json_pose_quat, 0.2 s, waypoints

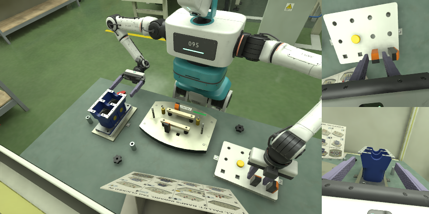R 346 -334 131, 100 9 0, 9 -100 0, 128. L 452 418 78, 0 0 -100, -9 100 0, 44. Base. Camera 818 277 796, -53 -39 -75, -51 85 -8
{"right": {"position": [0.346, -0.334, 0.131], "rotation": [0.034, -0.706, -0.032, -0.706], "gripper": 0.128}, "left": {"position": [0.452, 0.418, 0.078], "rotation": [0.002, 0.045, -0.999, -0.001], "gripper": 0.044}, "base": [0.000, 0.000, 0.000]}

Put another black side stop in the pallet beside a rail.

{"right": {"rotation": [0.033, -0.704, -0.034, -0.708]}, "left": {"position": [0.452, 0.418, 0.074], "rotation": [-0.001, 0.045, -0.999, 0.000], "gripper": 0.004}}
